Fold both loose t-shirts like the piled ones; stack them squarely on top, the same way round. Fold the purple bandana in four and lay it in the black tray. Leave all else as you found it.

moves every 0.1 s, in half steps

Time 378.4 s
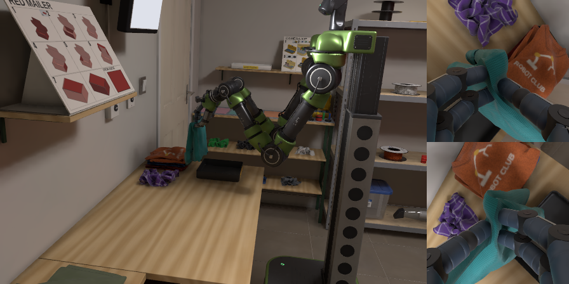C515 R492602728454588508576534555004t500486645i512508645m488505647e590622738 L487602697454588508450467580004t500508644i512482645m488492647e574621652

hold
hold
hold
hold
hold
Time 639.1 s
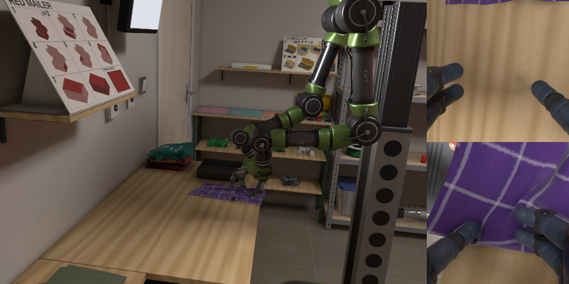C515 R552666660498597475402493481033t500474646i512524647m488524647e612572682 L536642600452579537582556488066t500542645i512459647m488459647e634573575

R528500495500492500500t500500501
R524500495500492500500t500500501
R522500495500492500500t500501500
R520500495
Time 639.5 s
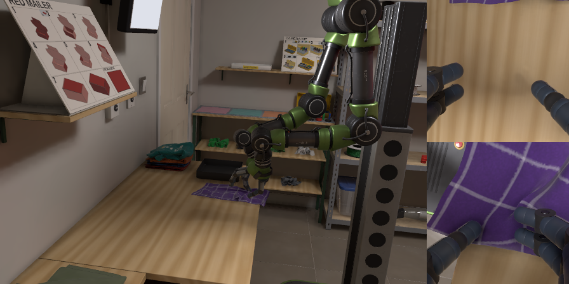C515 R556666659499597475403493477031t500475646i512524647m488524647e616573682 L536642600452579537582556488066t500542645i512459647m488459647e634573575

R516500496498496500500
R512500498t500499500
R508500498500498500500
hold
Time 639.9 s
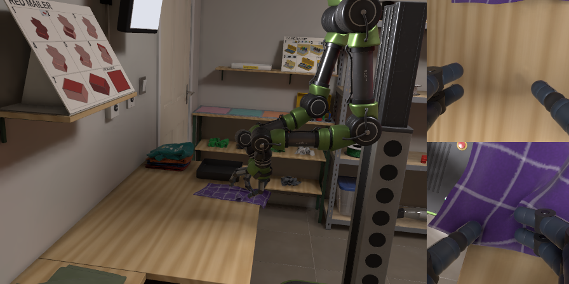C515 R557666658499597474403493475032t500475646i512524647m488524647e617573682 L536642600452579537582556488066t500542645i512459647m488459647e634573575

hold
hold
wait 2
R502494502498500502500t500495500i500506500m500506500 L508500502t500504500i500497500m500497500
R502488502498502504500t500486500i500514500m500514500 L514502506502502502500
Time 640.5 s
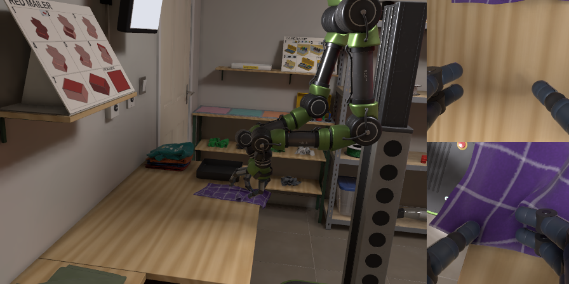C515 R557665658499597474403492475037t500472646i512527647m488526647e617573682 L536643600452579537582556488069t500543645i512458647m488458647e634573575

R504480504498502506500t500481500i500519500m500520500 L522506513504502506500
R506474504498504510500i500515500 L530508519506504508500
R508468504498504512500 L537510525506504512500i500499500
R512468504496506516500 L543512527506504512500
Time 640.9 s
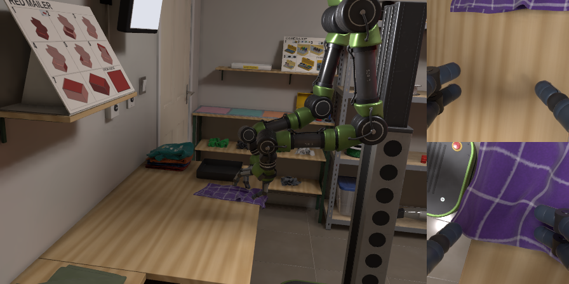C515 R558661659494596473404487477071t500455646i512543647m488543647e623574683 L541644603449576540579560488072t500545645i512456647m488456647e638572574

R514472502495508520500 L547514531506504514500
R518480500495508522500 L547514531508504514500
R520486499493510526500 L547516533508504514500
R524490497493510528500 L547514533508504514500
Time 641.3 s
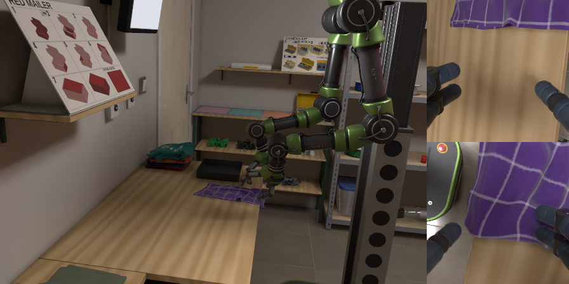C515 R560658659481594471405475482072t500455646i512544647m488544647e633575685 L548646608444571544574566488072t500545645i512456647m488456647e646570571

R528492497493510530500 L545514533506504514500
R532492497491510532500 L545514533506504514500
R534494495491510534500 L543514533506504514500
R534494495491512534500 L541516531506504514500
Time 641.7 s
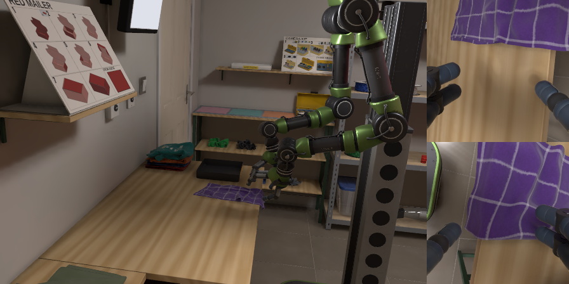C515 R564657658464588469410459489072t500455646i512544647m488544647e647574687 L554649614440565547569572489072t500545645i512456647m488456647e651567566

R532496495491512534500 L539516531506504514500
R532498495491512534500 L539516531506504512500
R530498495491510534500 L537518531506504510500
R530500495491510536500 L537520531504504510500
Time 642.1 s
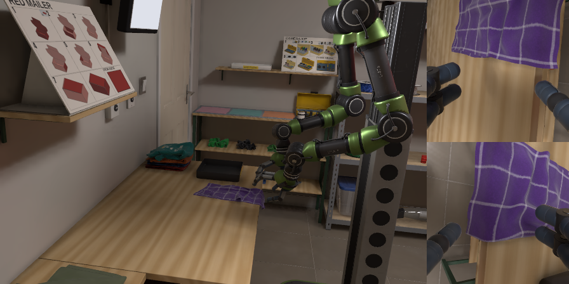C515 R568657657449580468417445495072t500455646i512544647m488544647e661571691 L559651618437560549564576489072t500545645i512456647m488456647e653566559

R528502495491510536500 L537524531504504510500
R526506495493510534500 L537526531504502508500
R522512493493510534500 L537528531504502508500
R522518493493510534500 L537530531504502508500
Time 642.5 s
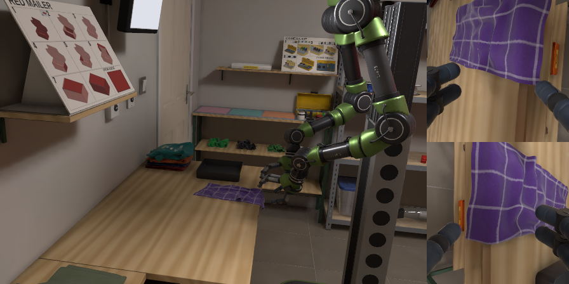C515 R572658656431565468430428503072t500455646i512544647m488544647e670567695 L566655624434555551560580490072t500545645i512456647m488456647e649565551

R520524493493508532500 L535536531504502506500
R518530494493508528500 L531540529504502506500
R512536496495506522500 L521546521
R506540498496504514500 L514550512502502502500
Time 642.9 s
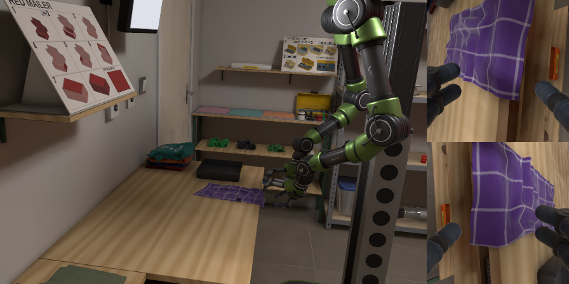C515 R574662655421554470442419508072t500455646i512544647m488544647e671566700 L570662628433552553557582491072t500545645i512456647m488456647e642566546

R500542498 L504550506
R496542500 L498544504
R494536500 L494536502
R496528500 L494526502
